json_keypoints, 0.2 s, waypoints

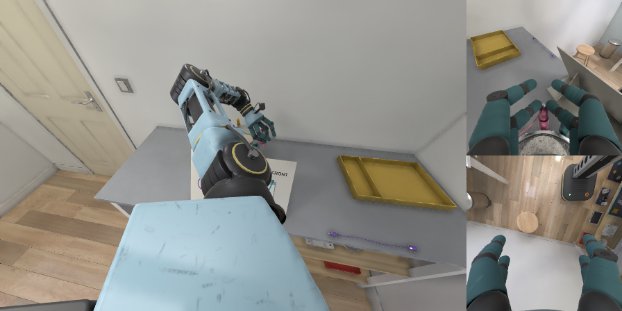R 329 -490 512, 0 0 -100, 0 100 0, 112, tips 19 -66 131, 19 66 131, -19 66 131, -19 -66 131. L 245 587 240, 57 -62 -54, -74 -68 0, 21, tips 19 18 131, 19 -19 131, -19 -11 130, -19 11 130. Base. Head 86 46. Camera 58 76 671, 5 69 -72, 100 -7 0
{"right": {"points": [329.6, -490.4, 631.5, 329.3, -555.9, 511.3, 329.3, -424.2, 511.8], "thumb": [18.6, -65.8, 131.2], "index": [18.6, 65.7, 131.2], "middle": [-18.6, 65.7, 131.2], "ring": [-18.6, -65.7, 131.2]}, "left": {"points": [176.3, 661.4, 305.4, 229.6, 573.4, 240.3, 259.9, 601.3, 240.5], "thumb": [18.6, 18.4, 130.8], "index": [18.6, -18.9, 131.2], "middle": [-18.6, -11.2, 130.3], "ring": [-18.6, 10.6, 130.1]}, "base": [0.0, 0.0, 0.000], "head": [1.500, 0.806]}

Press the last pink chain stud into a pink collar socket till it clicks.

{"right": {"points": [328.3, -485.0, 634.0, 328.1, -550.8, 514.0, 328.1, -419.1, 514.1]}, "left": {"points": [189.0, 660.7, 314.0, 243.1, 573.3, 249.1, 271.6, 599.5, 249.1], "thumb": [18.6, 17.4, 130.8], "index": [18.6, -17.2, 131.2], "middle": [-18.6, -22.7, 130.9], "ring": [-18.6, 23.2, 130.7]}, "head": [1.497, 0.806]}
